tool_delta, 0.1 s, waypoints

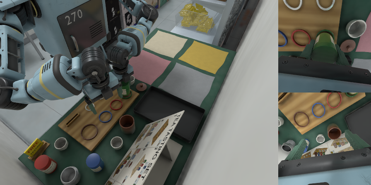R -147 526 369, 1 100 1, 79 -1 62, 110. L -105 647 551, 1 100 0, 73 -1 68, 53. Base. Camera 729, -3 78 62, 100 4 0

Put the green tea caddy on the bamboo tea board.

R500501500 L499500508501500500496 B500500500
